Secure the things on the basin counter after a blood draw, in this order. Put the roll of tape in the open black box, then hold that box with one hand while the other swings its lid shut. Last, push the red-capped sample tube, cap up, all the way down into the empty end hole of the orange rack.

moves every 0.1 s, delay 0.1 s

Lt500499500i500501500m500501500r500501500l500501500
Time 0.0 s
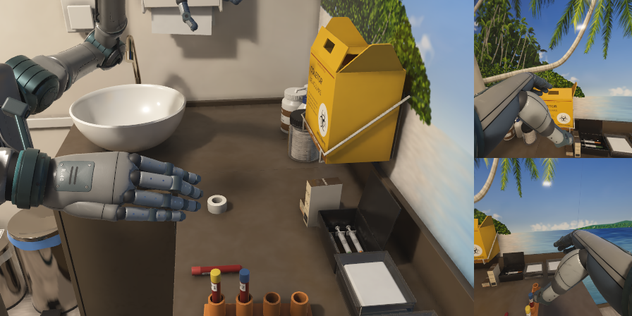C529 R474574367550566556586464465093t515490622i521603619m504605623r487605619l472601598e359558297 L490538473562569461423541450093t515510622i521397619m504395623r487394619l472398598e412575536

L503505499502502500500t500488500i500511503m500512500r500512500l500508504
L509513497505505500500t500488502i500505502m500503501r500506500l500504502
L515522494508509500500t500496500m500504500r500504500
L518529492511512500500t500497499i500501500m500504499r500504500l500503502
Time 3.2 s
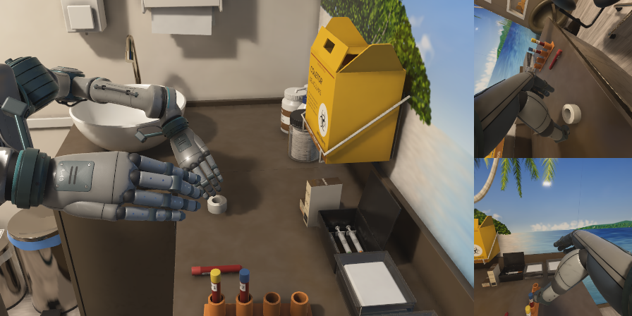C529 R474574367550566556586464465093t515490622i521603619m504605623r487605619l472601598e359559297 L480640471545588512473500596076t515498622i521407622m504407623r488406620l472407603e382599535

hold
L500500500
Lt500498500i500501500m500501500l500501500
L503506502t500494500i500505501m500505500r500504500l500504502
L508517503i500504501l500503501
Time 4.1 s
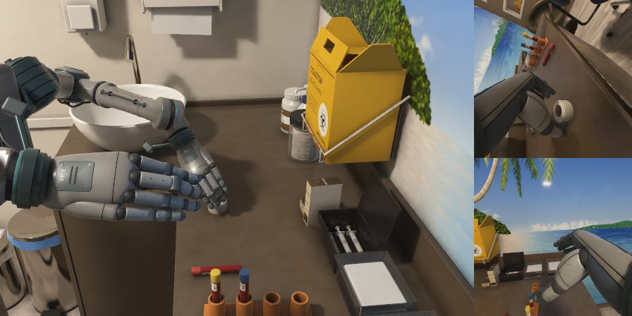C529 R474574367550566556586464465093t515490622i521603619m504605623r487605619l472601598e359559297 L484650473544589512474500596062t515492622i521416623m504413623r488410620l472410604e386600535

L505512502i500505500m500505500r500504500
L502505500i500506500m500505500r500504500l500499500
Lm500505500r500504500l500498500
Li500505500m500506500r500504500l500499500
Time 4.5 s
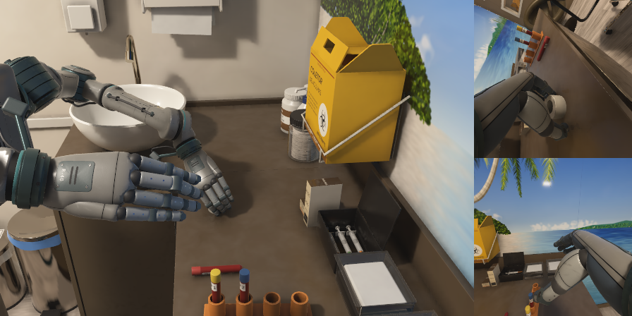C529 R474574367550566556586464465093t515490622i521603619m504605623r487605619l472601598e359559297 L487655474545589512474500596059t515495622i521421623m504420623r488416620l472413605e389599536

Li500505500m500506500r500504500l500503501
Li500505500m500506500r500505500l500504501
Rt517510503i501507497m500503499r500501500 Li500505500m500506500r500505500l500504501
Rt546535498i502520490m500512497r499508497l499502499 Li500505500m500506500r500505500l500504501
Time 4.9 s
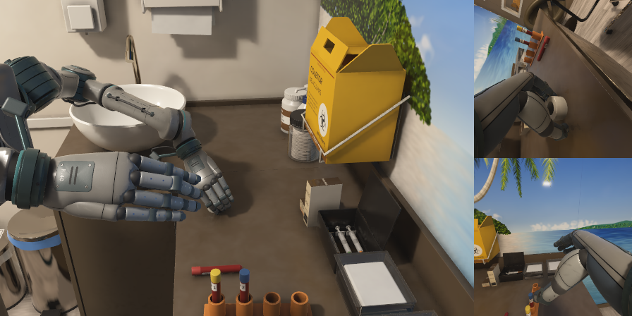C529 R474574367550566556586464465093t515490622i521603619m504605623r487605619l472601598e359559297 L487655474545589512474500596053t515495622i521427623m504427623r488421620l472415605e389599536

Rt558565481i504527483m500531486r498519490l496506496 Li500505500m500506500r500506500l500501500
Rt539584461i504528478m500537479r496527482l492512490 Li500505500m500506500r500506500l500501500
Rt501580454i503518483m501525484r496526479l491513488 Li500505500m500506500r500506500l500501500
Rt482553468i502509490m501512490l493512487 Li500505500m500506500r500506500l500499500
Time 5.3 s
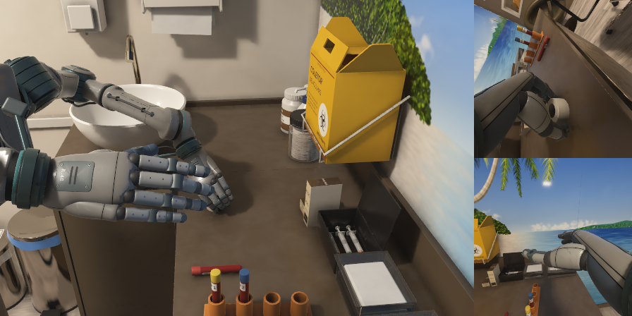C529 R474574367550566556586464465057t579564598i525634599m504639607r485628606l466611592e359559297 L487655474545589512474500596046t515495622i521433623m504435623r488429620l472418606e389599536

Rt481526484i501503496m500507493 Li500506499m500506499r500506500l500505501
Rt489509495m500506494 Li500506499m500506500r500506500l500507501
Rt494503500r500502498 Lm500506500r500506500l500501500
L501495500m500503500r500506500l500507501
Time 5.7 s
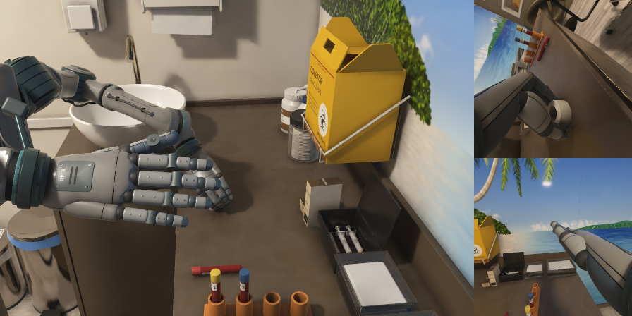C529 R474574367550566556586464465026t559602574i527640593m504649598r483640595l461620582e359559297 L487655474545589512474500596040t515495622i521439622m504441623r488435620l472422607e389599536

Ri500500499r500501498 L501484499i500504499m500499499r500506500l500511501
Rm500500499 L506475495i500505499r500506500
Rt501500499m500501499 L514471488500501500500t500495500i500501500m500503499r500508500l500513500
Rt500500499m500499500 L523473481500502500500t500488499i500503499m500505499l500515499
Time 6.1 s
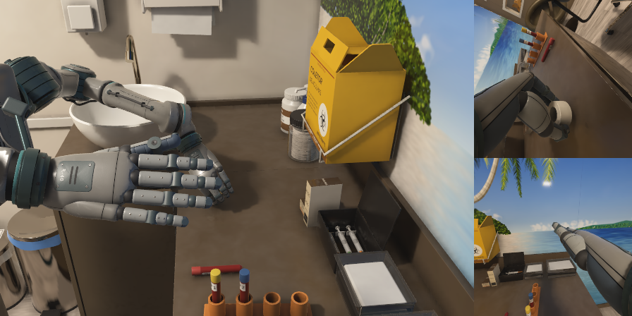C529 R474574367550566556586464465026t556603575i527640593m504650597r483641593l461620581e359559297 L488649473545589512474500596040t515496622i521442622m504442623r488443620l472432608e391598536

Rt499500500m500500501 L531481475500503501500t500483498i499507498m500507498
L536487471500504501500t500484498i499510497m500508497
L537489470500504500500t499487498i499512497m501510496
L537489470500504500500t498489498
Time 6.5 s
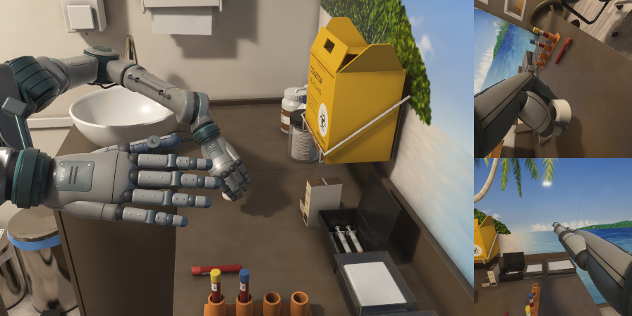C529 R474574367550566556586464465026t556604575i527640592m504650597r483641593l461620581e359558297 L502639461544589510479500598036t517491623i521439623m503441624r488449620l472446607e418577534

Rm500501499 L538491471500503500500
Rm500499500 L540493472500503500500
Rm500499500 L542494473499503500500
L543495475499503500500
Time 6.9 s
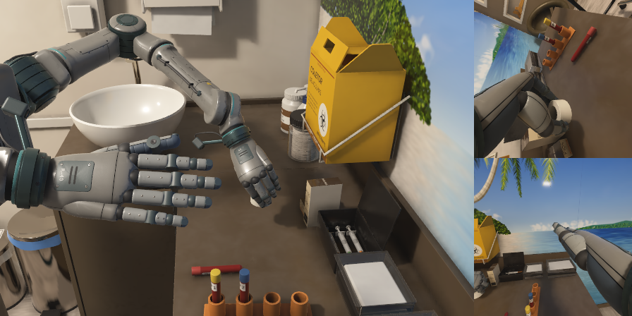C529 R474574367550566556586464465026t555603575i527640592m504650597r483641593l461620581e359558297 L517636450544589508483499599036t517492624i521440622m505441624r488449620l472447607e434563523

L544497477500503499500
L545499478500503499500
Rm500500501 L546501481500503499500t497487497i500510497
L544502484
